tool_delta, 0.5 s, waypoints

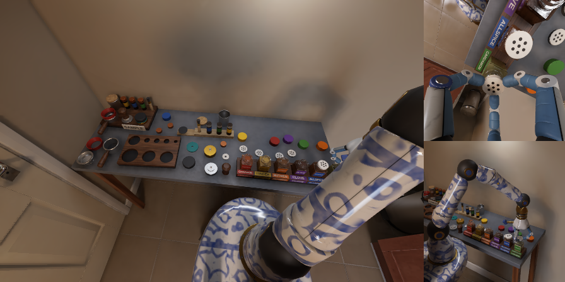R 508 591 307, 1 100 -2, 12 2 99, 33, tips 0 -27 132, 20 12 131, -20 12 131. Base. Camera 1519, 0 81 58, 100 0 0

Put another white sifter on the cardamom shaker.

R499501513500500500485t500503499i496498498m504496498 B500500500
